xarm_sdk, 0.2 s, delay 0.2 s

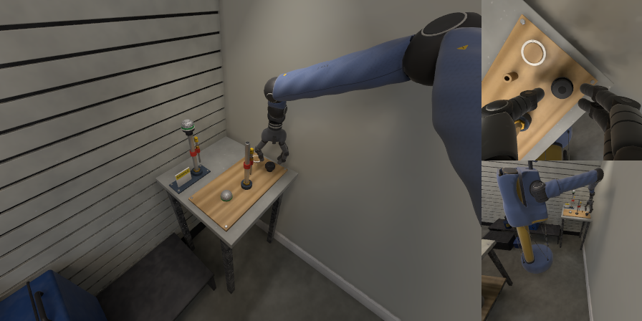R 888 16 851, 0 0 -100, 11 -99 0, 63, tips 0 -44 177, 15 43 178, -15 42 178. Base. Head 11 40. Camera 141 14 1463, 75 15 -65, 20 -98 0
arm.set_servo_cartesian([888.4, 15.8, 850.6, -179.9, -0.1, 6.3])
arm.set_gripper_position(354)
arm.move_thumb(0.0, -43.5, 176.8)
arm.move_index(15.2, 42.5, 178.3)
arm.move_middle(-15.2, 42.3, 177.9)
base.move(0.0, 0.0, 0.0)
head.move(11.5, 40.2)

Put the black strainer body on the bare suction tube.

arm.set_servo_cartesian([887.4, 16.7, 813.1, -179.9, -0.1, 6.3])
arm.set_gripper_position(322)
arm.move_thumb(0.0, -40.0, 176.3)
arm.move_index(15.2, 39.5, 178.3)
arm.move_middle(-15.2, 39.3, 177.9)
base.move(0.1, 0.0, 0.0)
